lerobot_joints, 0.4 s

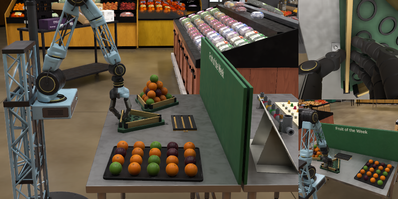R joints 10 15 17 145 -17 17 27, 447 37 54, 7 0 -100, 99 -7 7, 5, tips 0 -16 176, 30 14 180, 0 12 179, -30 14 179. Torso joints 486. Base. Camera 487 -2325 845, 5 96 -28, 100 -5 -1
{"j1.pos": 9.6, "j2.pos": 15.3, "j3.pos": 16.7, "j4.pos": 145.1, "j5.pos": -17.5, "j6.pos": 16.7, "j7.pos": 27.0, "grip.pos": 3, "thumb_x.pos": 0.0, "thumb_y.pos": -15.6, "thumb_z.pos": 176.0, "index_x.pos": 30.3, "index_y.pos": 13.9, "index_z.pos": 180.1, "middle_x.pos": 0.0, "middle_y.pos": 12.4, "middle_z.pos": 179.4, "ring_x.pos": -30.3, "ring_y.pos": 13.8, "ring_z.pos": 179.0, "t1.pos": 486.0, "forward.pos": 0.0, "left.pos": 0.0, "turn_left.pos": 0.0}

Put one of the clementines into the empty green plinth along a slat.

{"j1.pos": 9.4, "j2.pos": 15.5, "j3.pos": 16.4, "j4.pos": 145.1, "j5.pos": -17.8, "j6.pos": 16.4, "j7.pos": 27.3, "grip.pos": 100, "thumb_x.pos": 0.0, "thumb_y.pos": -89.8, "thumb_z.pos": 177.5, "index_x.pos": 30.3, "index_y.pos": 123.6, "index_z.pos": 157.7, "middle_x.pos": 0.0, "middle_y.pos": 87.4, "middle_z.pos": 179.1, "ring_x.pos": -30.3, "ring_y.pos": 122.4, "ring_z.pos": 158.8, "t1.pos": 485.9, "forward.pos": -0.1, "left.pos": 0.0, "turn_left.pos": 0.0}
